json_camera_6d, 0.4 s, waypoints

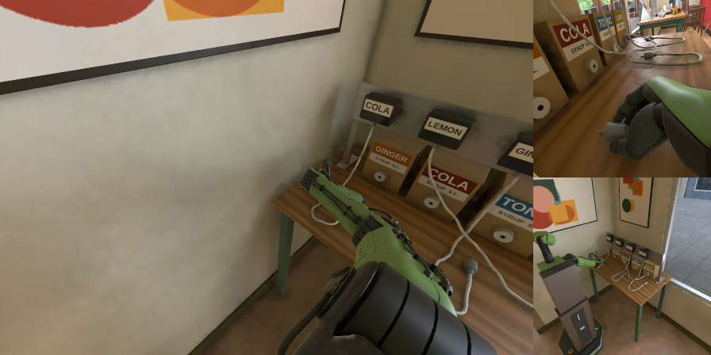R 331 84 828, 51 23 83, 72 41 -56, 21, tips 15 27 124, 24 63 126, 6 63 125, -10 41 58. Base. Head -46 40. Camera 630, 0 -76 -65
{"arm": {"position": [0.331, 0.084, 0.828], "rotation": [0.466, -0.884, -0.041, 0.721, 0.406, -0.562], "gripper": 0.021, "thumb": [0.015, 0.027, 0.124], "index": [0.024, 0.063, 0.126], "middle": [0.006, 0.063, 0.125], "ring": [-0.010, 0.041, 0.058]}, "base": [0.000, 0.000, 0.000], "head": [-0.800, 0.701]}

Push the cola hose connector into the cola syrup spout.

{"arm": {"position": [0.311, 0.064, 0.801], "rotation": [0.317, -0.947, -0.058, 0.820, 0.304, -0.485], "gripper": 0.006, "thumb": [0.018, 0.045, 0.119], "index": [0.023, 0.053, 0.123], "middle": [0.006, 0.055, 0.122], "ring": [-0.010, 0.043, 0.056]}, "base": [0.000, 0.000, 0.000], "head": [-0.799, 0.701]}
